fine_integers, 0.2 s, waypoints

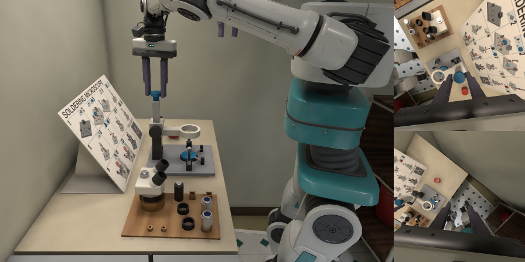R 389 -260 435, 0 0 -100, -67 -74 0, 53. L 551 44 266, 0 1 -100, 100 6 0, 43. Base. Camera 164 805 535, 27 -86 -43, -95 -32 3
38938,-25992,43468,-29296,11319,33,5310,55143,4427,26627,-21501,-22806,-211,4293,0,0,0

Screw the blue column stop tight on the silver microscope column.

38933,-25977,43474,-29296,11318,33,5310,55130,4430,26609,-21105,-23157,-200,4293,4,1,0
